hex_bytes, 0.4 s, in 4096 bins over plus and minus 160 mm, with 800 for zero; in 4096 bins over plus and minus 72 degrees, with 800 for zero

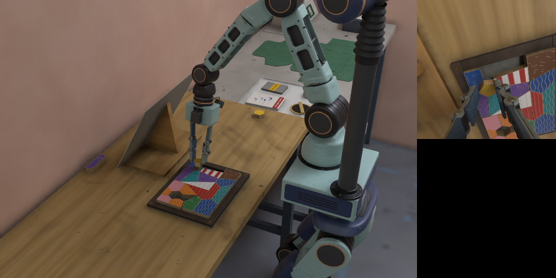R -41 1017 1499, -9 98 -18, 89 0 -46, 30. Base. Camera 1086, 0 54 84, 100 1 0

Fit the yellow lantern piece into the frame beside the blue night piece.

7F27FE811800800800D2C800800800
